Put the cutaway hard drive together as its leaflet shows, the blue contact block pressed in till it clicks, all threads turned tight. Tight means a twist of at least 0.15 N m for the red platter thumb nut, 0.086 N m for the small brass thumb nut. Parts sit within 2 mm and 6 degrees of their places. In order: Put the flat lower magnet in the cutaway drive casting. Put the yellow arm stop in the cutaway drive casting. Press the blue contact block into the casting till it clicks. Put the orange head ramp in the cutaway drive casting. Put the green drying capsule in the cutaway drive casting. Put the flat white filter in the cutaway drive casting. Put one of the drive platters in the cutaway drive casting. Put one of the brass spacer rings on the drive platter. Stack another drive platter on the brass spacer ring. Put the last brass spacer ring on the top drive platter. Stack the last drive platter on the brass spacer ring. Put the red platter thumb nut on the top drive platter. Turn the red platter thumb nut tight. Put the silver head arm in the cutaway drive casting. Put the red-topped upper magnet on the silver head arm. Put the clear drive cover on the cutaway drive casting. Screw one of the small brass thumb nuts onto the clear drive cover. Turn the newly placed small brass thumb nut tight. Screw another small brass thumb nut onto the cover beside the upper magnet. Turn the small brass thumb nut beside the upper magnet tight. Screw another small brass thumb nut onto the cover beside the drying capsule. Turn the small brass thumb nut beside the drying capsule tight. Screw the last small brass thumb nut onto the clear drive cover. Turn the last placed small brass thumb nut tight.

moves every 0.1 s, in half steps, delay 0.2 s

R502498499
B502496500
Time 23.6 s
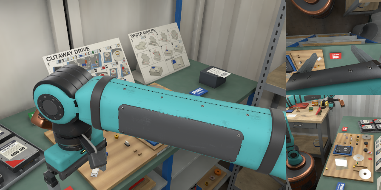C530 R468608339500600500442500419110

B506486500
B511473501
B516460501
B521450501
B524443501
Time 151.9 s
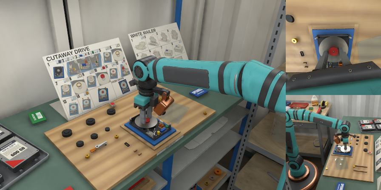C530 R505646451500600500556500583037

R502498499500448500500
R502498499500414500500
R502498499500386500500
R501498497500374500500
R500498498500370500500
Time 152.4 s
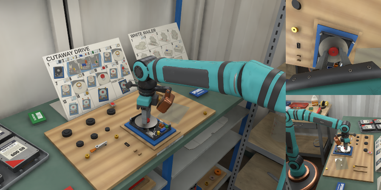C530 R505646452500600500512500599037

R500498498500370500500
R501498498500370500500
R501498498500370500500
R501498498502370501500
R502498499501370502500
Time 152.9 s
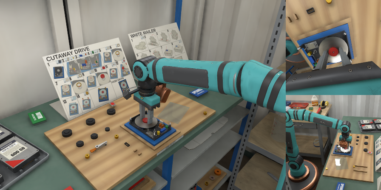C530 R505646451500600500422501563037

R502496499501372502500
R501496498500372500500
R500498498500370500500
R500498498500370500500
R503498499499370502500
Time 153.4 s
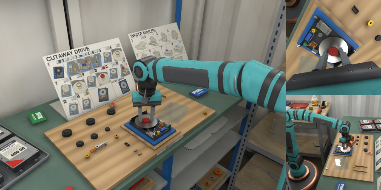C530 R505646451500600500406500467037

R503498499499372502500
R501498499500370500500
R502498499500370500500
R501498497500386500500
R502498498500416500500
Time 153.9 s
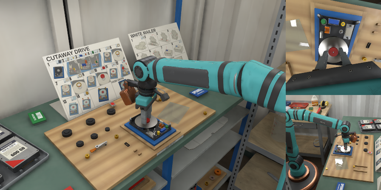C530 R505646452500600500478500402037

R500498498500450500500
R500498500500476500500
hold
hold
R502496498500500502494
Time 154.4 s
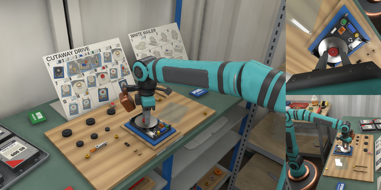C530 R505646452500600500519500402037

hold
R502496498500500500494
R500498498
hold
hold
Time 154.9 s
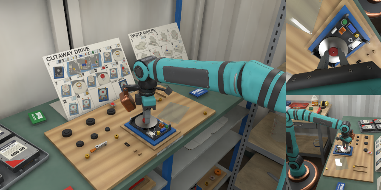C530 R505646452500600500520500402029

R500498498500526500494
R500498498500570500500
R500498498500608500500
R500498498500628500500
R500498498500632500500
